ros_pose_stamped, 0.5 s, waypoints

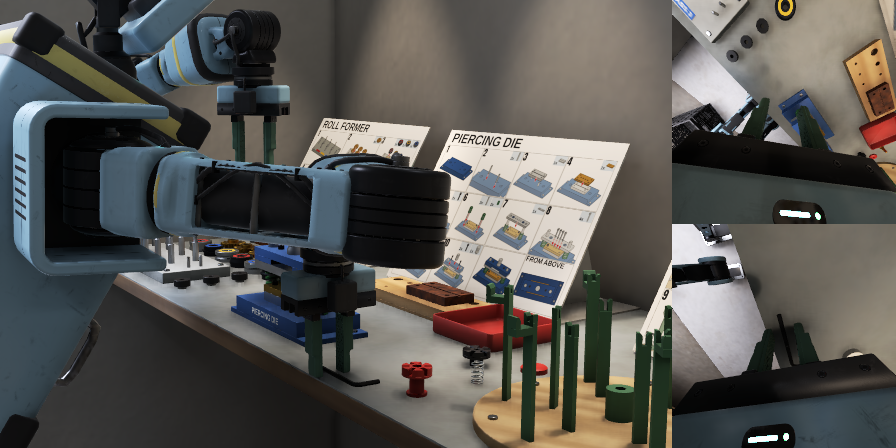R 354 -218 12, 1 0 -100, 100 6 1, 29. L 433 234 231, 0 0 -100, 70 -71 0, 40. Base. Camera -185 -1345 384, 43 89 -15, 90 -44 0
right_pose: {position: {x: 0.3538, y: -0.2178, z: 0.0123}, orientation: {x: 0.684, y: 0.729, z: 0.004, w: 0.003}}
right_gripper: {position: 0.0287}
left_pose: {position: {x: 0.4333, y: 0.2338, z: 0.2311}, orientation: {x: 0.925, y: 0.379, z: -0.001, w: 0.002}}
left_gripper: {position: 0.0404}
base: {forward: 0.0000, left: 0.0000, turn_left: 0.000}

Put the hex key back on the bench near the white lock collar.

right_pose: {position: {x: 0.3535, y: -0.2178, z: 0.0256}, orientation: {x: 0.684, y: 0.729, z: 0.004, w: 0.003}}
right_gripper: {position: 0.0304}
left_pose: {position: {x: 0.4332, y: 0.2338, z: 0.2311}, orientation: {x: 0.925, y: 0.379, z: 0.000, w: 0.002}}
base: {forward: -0.0002, left: 0.0000, turn_left: 0.000}
